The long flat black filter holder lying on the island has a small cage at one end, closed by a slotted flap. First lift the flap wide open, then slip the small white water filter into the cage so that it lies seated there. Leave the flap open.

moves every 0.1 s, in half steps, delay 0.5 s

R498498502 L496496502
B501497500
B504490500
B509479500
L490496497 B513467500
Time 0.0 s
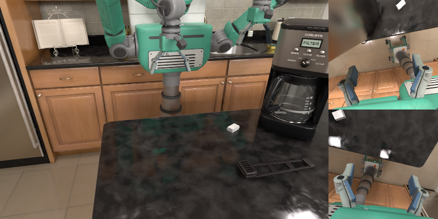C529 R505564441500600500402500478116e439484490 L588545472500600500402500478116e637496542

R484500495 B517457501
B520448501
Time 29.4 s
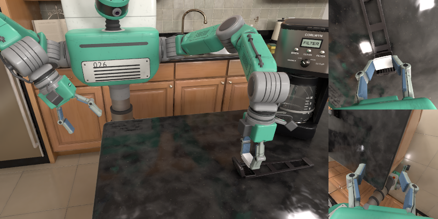C529 R443581382547588509415548480081e351503423 L560604369500600501518501402043e560532453

L496500504
L496504504
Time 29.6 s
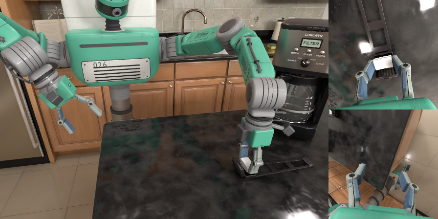C529 R443581382547588509415548480081e351503423 L560607369500600501518501402043e560533452

L496506502
L498506502500498500509
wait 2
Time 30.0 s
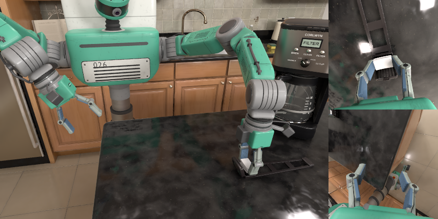C529 R443581382547588509415548480081e351503423 L560608369500600500518500402043e560534452

hold
hold
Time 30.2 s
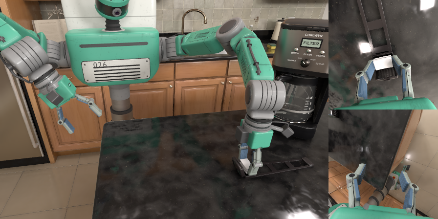C529 R443581382547588509415548480081e351503423 L559608369500600500518500402043e561534452

hold
hold
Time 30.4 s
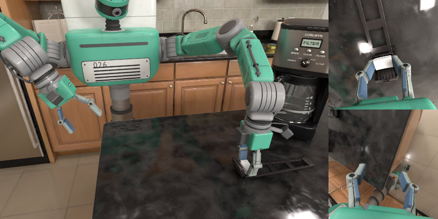C529 R443581382547588509415548480081e351503423 L559609369500600500518500402043e560534452

hold
hold
hold
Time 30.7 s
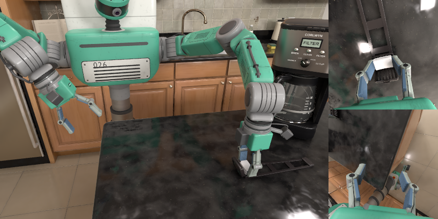C529 R443581382547588509415548480081e351503423 L559610369500600500519500402043e560534452

L498482502
L498464504500502500530
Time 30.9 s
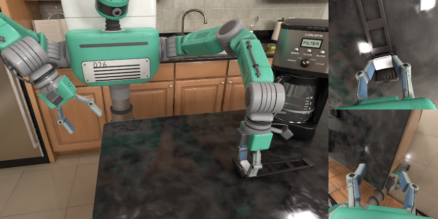C529 R443581382547588509415548480081e351503423 L559610369500600500519500402047e560534452

L497432506e496482504
L493412513498508500500e501470512
L485406531498522500500e510454527
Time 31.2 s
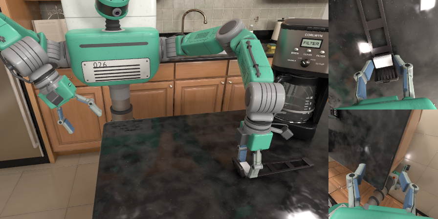C529 R443581382547588509415548480081e351503423 L559610369500600500519500402052e560534452

L476422550500534500500e518450539
L476444550500532500500e519464532
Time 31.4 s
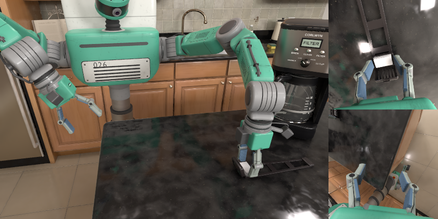C529 R443581382547588509415548480081e351503423 L559609369500600500519501402052e560534452

L483468536502524500500
L492486519502512500500
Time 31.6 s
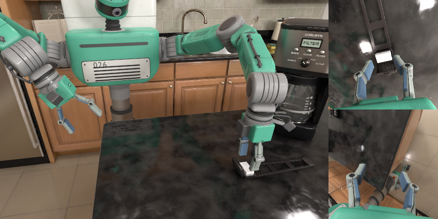C529 R443581382547588509415548480081e351503423 L559601369500600500518500402052e560532453

hold
hold
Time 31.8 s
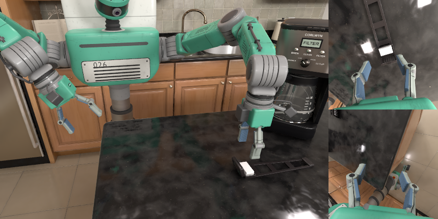C529 R443581382547588509415548480081e351503423 L558592372500600500509500400076e562526456

hold
hold
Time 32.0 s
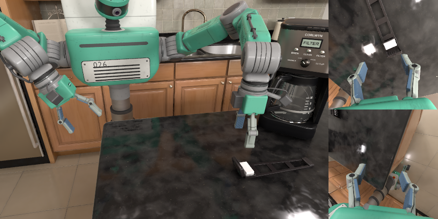C529 R443581383547588509415548480081e351503423 L555587377500600499498499400082e564521461

hold
L496498500
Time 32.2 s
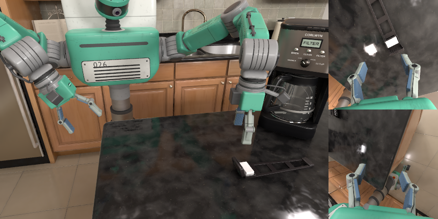C529 R443581382547588509415548480081e351503423 L555586378500600500494500400082e565520463

hold
L496496502
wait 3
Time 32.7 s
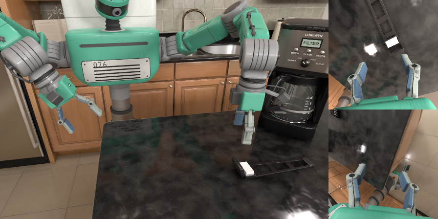C529 R443581382547588509415548480081e351503423 L555586378500600500494500400082e565520463

hold
hold
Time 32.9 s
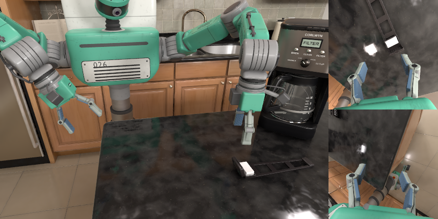C529 R443581382547588509415548480081e351503423 L555587378500600500494500400082e565520462

hold
hold
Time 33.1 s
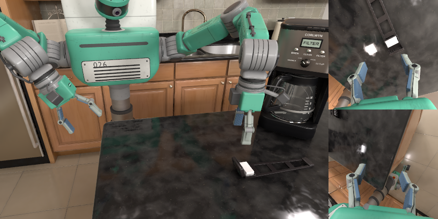C529 R443581382547588509415548480081e351503423 L554586378500600500494500400082e565520462

hold
hold
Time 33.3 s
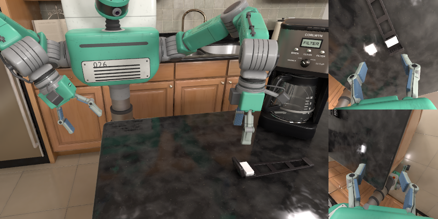C529 R443581382547588509415548480081e351503423 L554586378500600500494500400082e565520462

hold
hold
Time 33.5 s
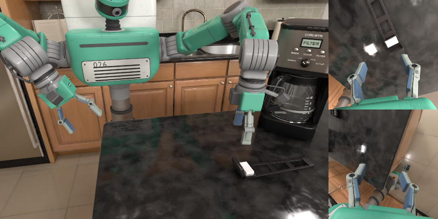C529 R443581382547588509415548480081e351503423 L554586378500600500494500400082e565520462

hold
hold
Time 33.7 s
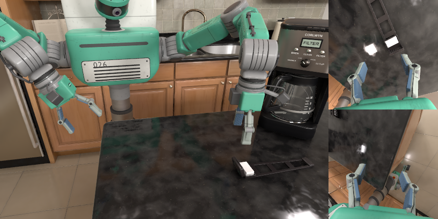C529 R443581382547588509415548480081e351503423 L554586378500600500494500400082e565520462

done
